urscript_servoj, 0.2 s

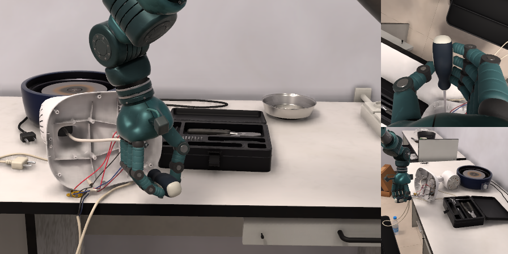R joints -57 45 91 14 58 -69, 373 443 87, -3 -28 -96, -42 88 -24, 24, tips 0 -24 145, 35 19 146, 12 19 146, -12 18 146, -35 16 146. Camera -571 403 510, 94 -1 -33, 0 -100 2
servoj([-0.9874, 0.7814, 1.5859, 0.2390, 1.0163, -1.1972])
rq_move(206)
set_thumb([0.000, -0.024, 0.145])
set_index([0.035, 0.019, 0.146])
set_middle([0.012, 0.019, 0.146])
set_ring([-0.012, 0.018, 0.146])
set_little([-0.035, 0.016, 0.146])

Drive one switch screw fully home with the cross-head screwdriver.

servoj([-0.9617, 0.7677, 1.6055, 0.1713, 0.9907, -1.1710])
rq_move(236)
set_thumb([0.000, 0.004, 0.133])
set_index([0.035, 0.006, 0.142])
set_middle([0.012, 0.005, 0.140])
set_ring([-0.012, 0.007, 0.143])
set_little([-0.035, 0.005, 0.142])
